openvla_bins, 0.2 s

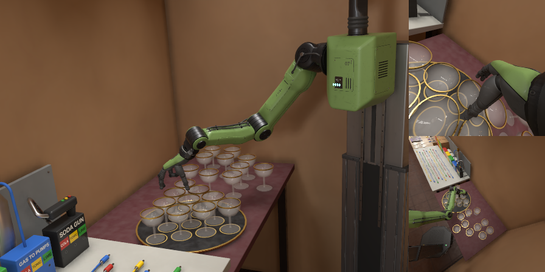R -115 194 1673, 8 95 29, -93 -3 36, 91, tips 15 -6 125, 24 100 126, 6 100 125, -10 40 66. Base. Camera 774, -8 -96 -28

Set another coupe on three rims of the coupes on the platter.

143 121 128 128 135 131 247 128 128 128 128 128 128 128 128 128 128 128 128 128 128 128
